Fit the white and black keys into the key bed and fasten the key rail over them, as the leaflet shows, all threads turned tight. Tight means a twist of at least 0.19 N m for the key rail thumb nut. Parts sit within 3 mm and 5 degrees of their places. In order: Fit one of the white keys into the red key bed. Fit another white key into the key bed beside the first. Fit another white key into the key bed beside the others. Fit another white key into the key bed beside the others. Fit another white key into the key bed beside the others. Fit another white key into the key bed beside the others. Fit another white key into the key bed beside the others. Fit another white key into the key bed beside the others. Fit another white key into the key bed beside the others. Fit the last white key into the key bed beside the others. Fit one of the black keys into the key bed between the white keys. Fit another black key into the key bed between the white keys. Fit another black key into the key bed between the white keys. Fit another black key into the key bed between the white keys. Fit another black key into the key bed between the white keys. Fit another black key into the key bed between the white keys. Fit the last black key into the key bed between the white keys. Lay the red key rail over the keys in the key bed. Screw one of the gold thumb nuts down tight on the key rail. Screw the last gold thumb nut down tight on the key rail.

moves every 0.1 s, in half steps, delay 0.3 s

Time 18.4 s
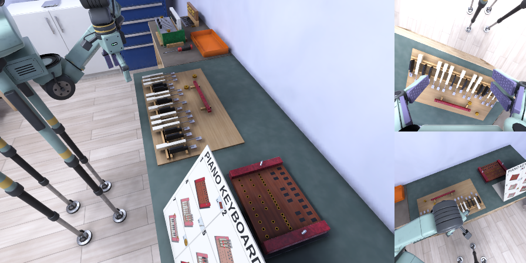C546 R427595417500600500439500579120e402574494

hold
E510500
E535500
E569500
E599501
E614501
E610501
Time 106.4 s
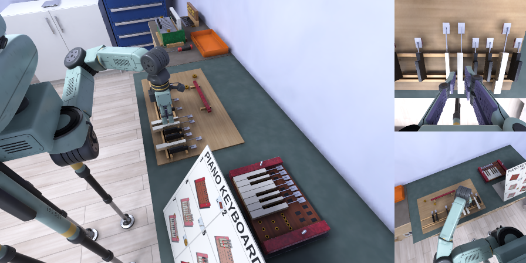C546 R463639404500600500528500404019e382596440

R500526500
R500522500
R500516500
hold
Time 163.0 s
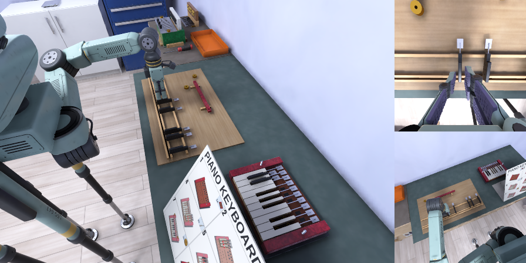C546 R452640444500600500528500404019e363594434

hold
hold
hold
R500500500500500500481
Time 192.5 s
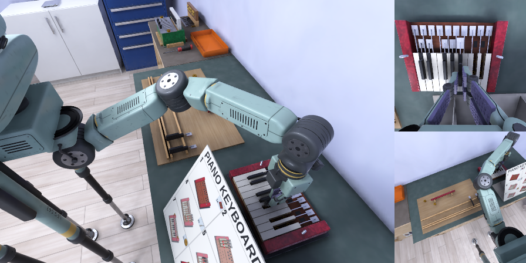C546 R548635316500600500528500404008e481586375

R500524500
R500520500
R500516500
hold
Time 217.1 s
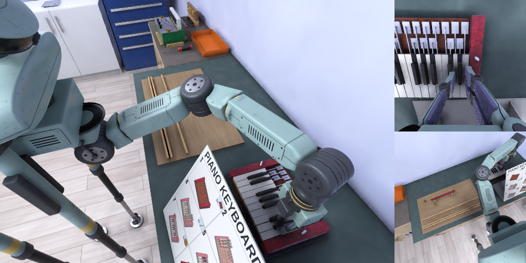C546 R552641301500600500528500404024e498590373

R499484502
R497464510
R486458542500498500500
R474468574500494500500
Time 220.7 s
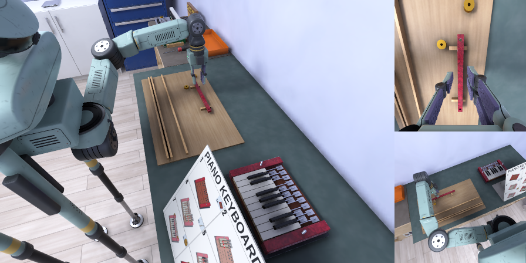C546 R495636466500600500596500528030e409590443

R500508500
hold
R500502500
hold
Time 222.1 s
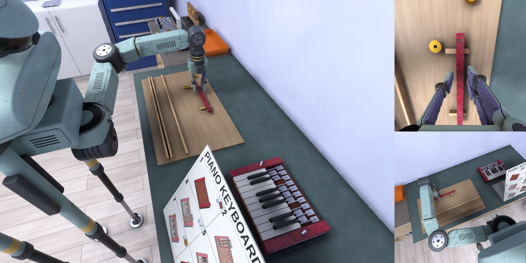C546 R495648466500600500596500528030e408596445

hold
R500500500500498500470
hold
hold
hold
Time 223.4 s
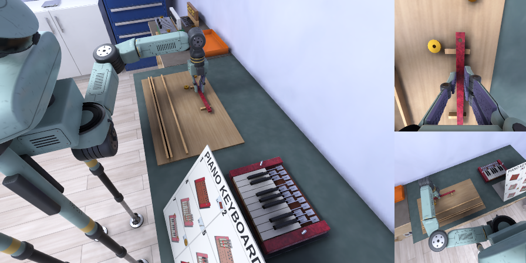C546 R495649466500600500596500529015e408596445

R510412480
R524432447
R537460417
R542484400
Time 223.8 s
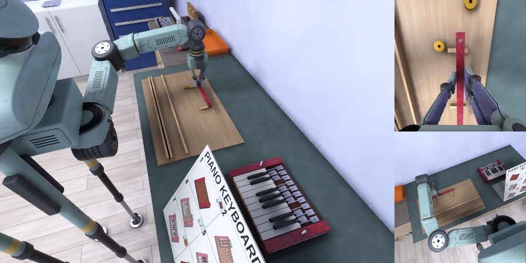C546 R495639466500600501596499529015e409591444

R543496396
R545502396
R544500398e545494494
R545500394
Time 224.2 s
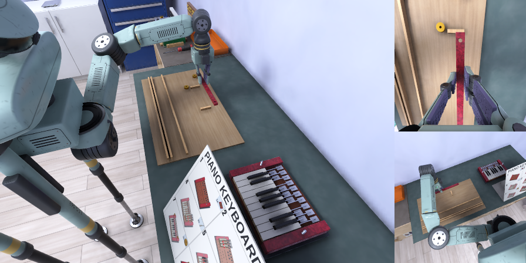C546 R502629452500600501596500529015e414584441

R545500394
R543500396498502499500e560502493
R545500394e570518495
R544500398e572510488
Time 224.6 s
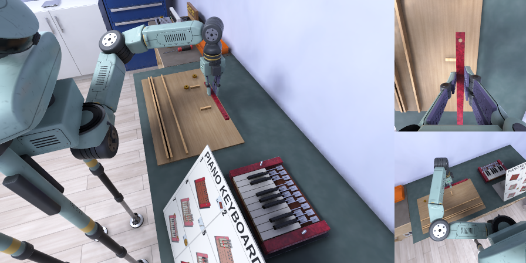C546 R511629430500600501596500529015e423582440

R545500396e571496477
R545500396
R545500394
R545500394
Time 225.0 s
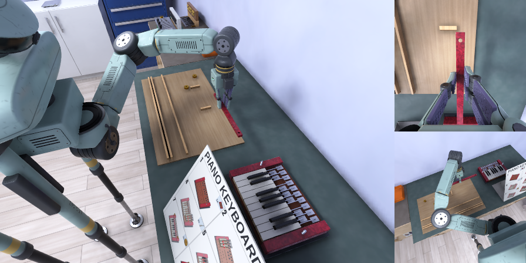C546 R520629408500600500596500528015e436583438

R544498398e578506460
R543500396e584524460
R545502396e583518451
R544500398
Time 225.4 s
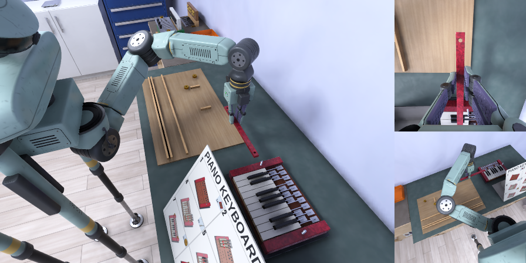C546 R530629386500600501596500528015e452580430

R545498396
R543500394
R543500396
R542500400
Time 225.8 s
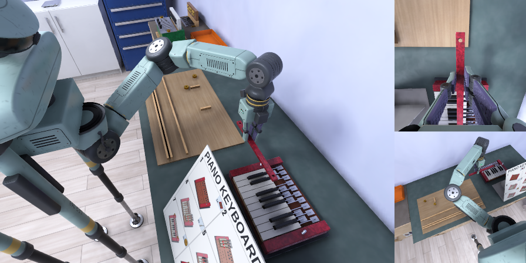C546 R539629365499600500596500528015e469582419

R538506413
R529516436
R517522463
R507524483
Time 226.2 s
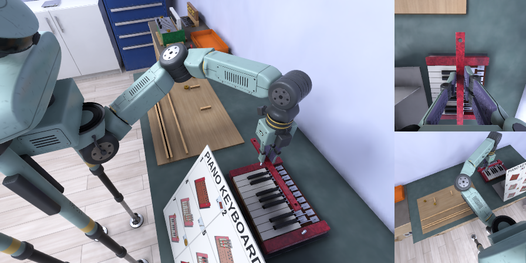C546 R548629343499600500596500528015e482581403

R504520495
R501514498
R501510498
R500506500
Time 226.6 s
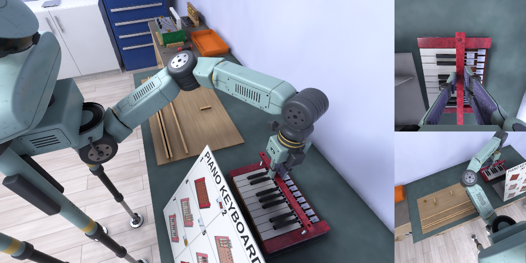C546 R552633334500600500596500528015e487583396

hold
hold
hold
R499508502
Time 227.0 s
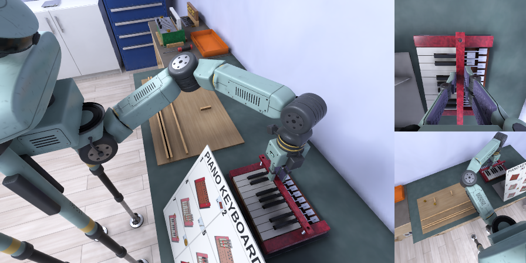C546 R552635333500600500596500528015e488584396

R499516502502500501500
R499522502
R500522500
R500522500
R500522500e505518504
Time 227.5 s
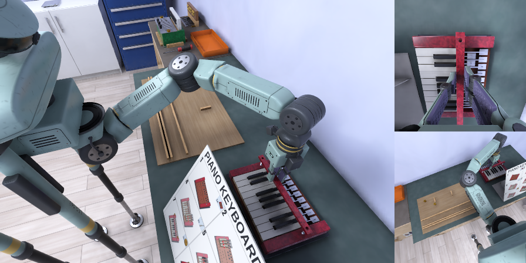C546 R552637334500600501596500528015e488585396

R500520500e505516504
R499516502
hold
R499504502
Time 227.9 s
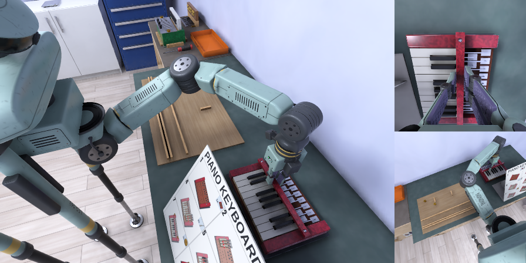C546 R552641334500600501596500528015e489587397

hold
hold
R502502501500500500525
hold
hold
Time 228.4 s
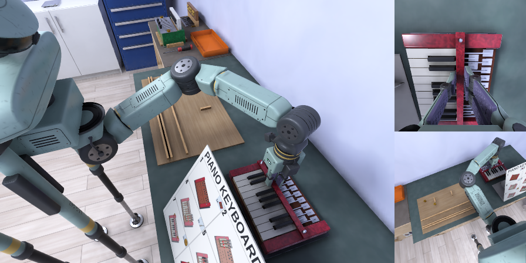C546 R552643334500600501596500528015e489589398

hold
R498500499
hold
R500490500
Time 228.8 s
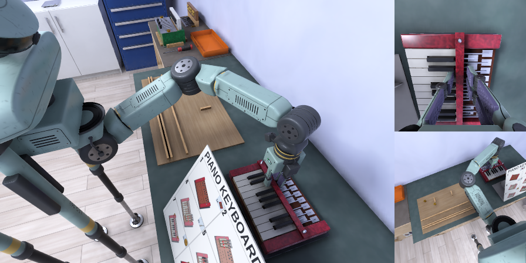C546 R552644334500600501596500528032e489589398

R500470500
R494450513
R482436534500502500500
R470444562500508500500
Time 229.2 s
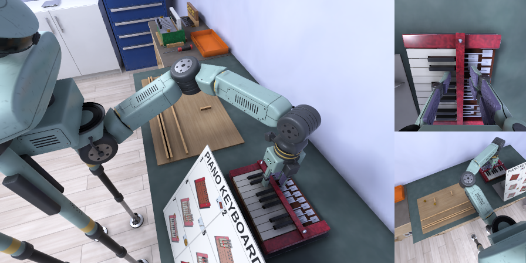C546 R552642334500600501596500528040e489588398

R457470585500518500500
R448494600499526502500
R447502603501532502500
R449500604501538502500e436518577
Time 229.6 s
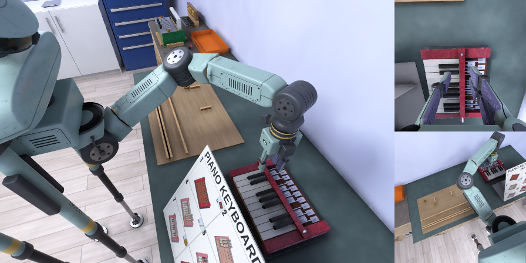C546 R548631343501600501597499524040e484583402

R450500600499540502500
R450502600499540502500
R448502601499540502500
R448500601502540501500
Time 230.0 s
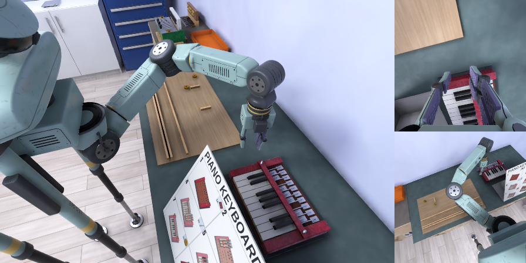C546 R537631364501600501600499500040e470584419

R447500603502540501500
R450500602501540502500
R448502601499538502500e417508536
R448502600499538502500e414502529
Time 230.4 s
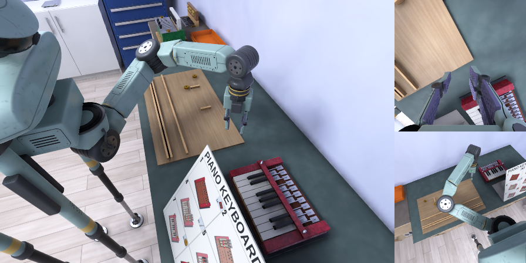C546 R526631384501600501596499472040e455588432

R448500601500540500500e417508526
R451500598500540500500e420498516
R451500598502538501500e424498511
R448500600501538502500e427494506
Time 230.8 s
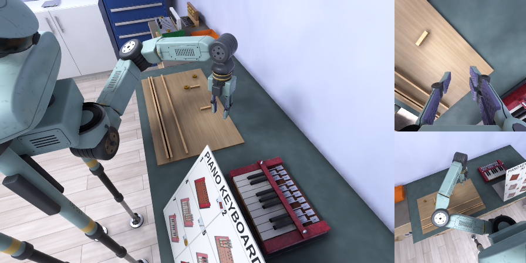C546 R515631406501600500584499446040e437591441

R449500604499540502500e428496504
R450500600500540500500e437502502
R448500600502540501500e445510503
R448500601502538501500e445496496
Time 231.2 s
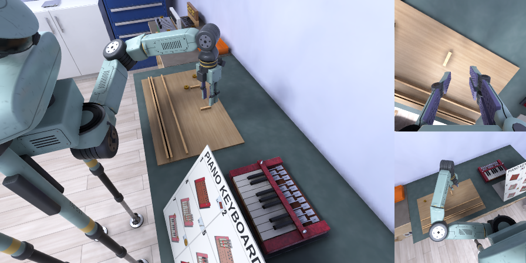C546 R505631427500600500566500425040e420592444

R447500603502536501500e452492494
R448500601502532501500
R447500603500524500500
R449506604500514500500e472500496
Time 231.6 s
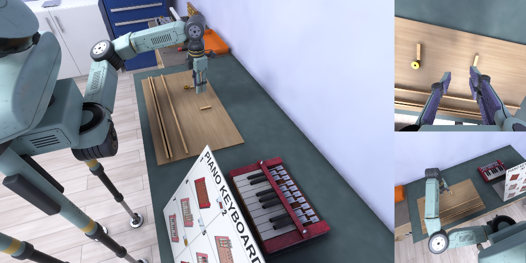C546 R494631448500600499543499410040e408592444

R450514600e475488493
R461526578502502501500e482498497
R477544543e485516502
R491552518
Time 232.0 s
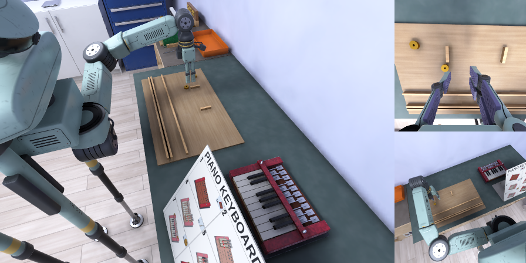C546 R483632469500600499529499404040e400593443

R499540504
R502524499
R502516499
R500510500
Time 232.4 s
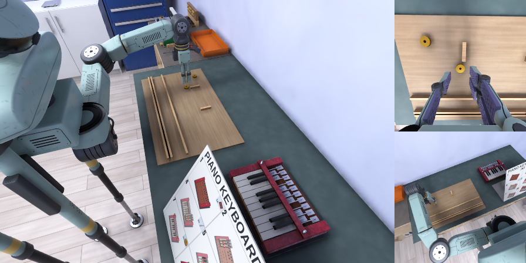C546 R479640478500600499528499404040e397595443

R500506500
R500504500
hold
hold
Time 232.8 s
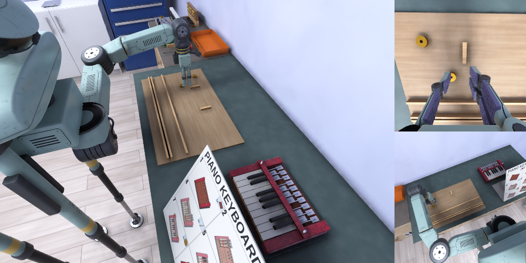C546 R479643478500600500528500404040e396597444

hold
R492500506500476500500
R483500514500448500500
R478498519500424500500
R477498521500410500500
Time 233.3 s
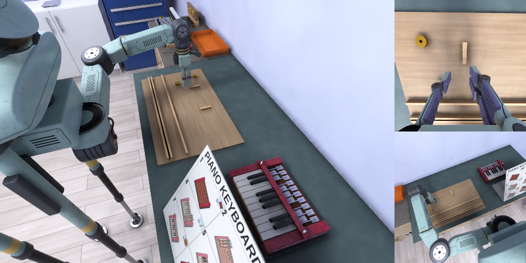C546 R479644478500600500528500404040e396597444

R478500519500402500500
R479500517500402500500
R479500517502402501500
R478500519500402500500
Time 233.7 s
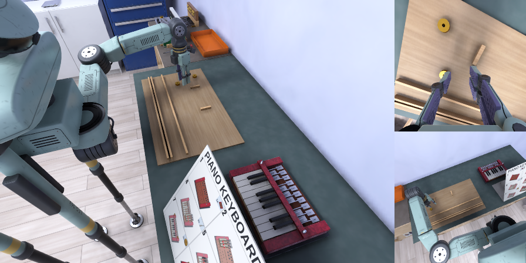C546 R475643481500600500570500429040e394595443

R480500517500414500500
R483498514500430500500
R488500511500454500500
R492500506500478500500
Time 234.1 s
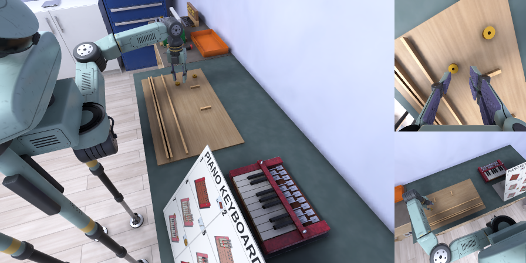C546 R470644484500600500600500491040e391592441

R494500505500492500500
hold
hold
R500500500
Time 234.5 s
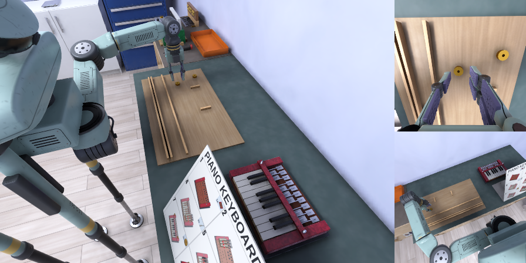C546 R468644487500600500596500527040e391590440

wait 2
R499512498
R497524495
R497532495
R499530498
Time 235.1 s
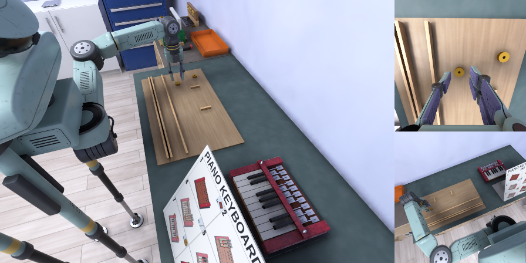C546 R467643487500600500596500528040e390590440

R499526498
R501518498
R500508500
hold
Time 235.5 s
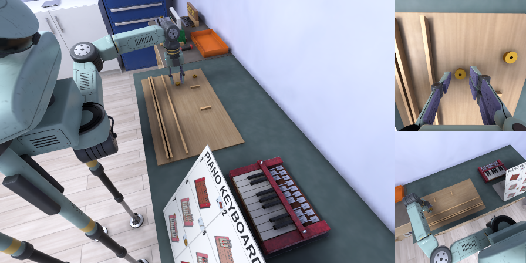C546 R467649486500600500596500528040e389592440

hold
R500500500500498500460
hold
hold
hold
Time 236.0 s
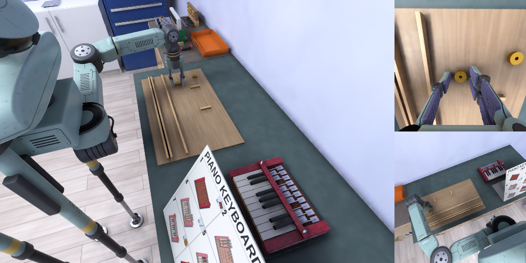C546 R467651486500600500596500528040e389593441

hold
hold
hold
hold
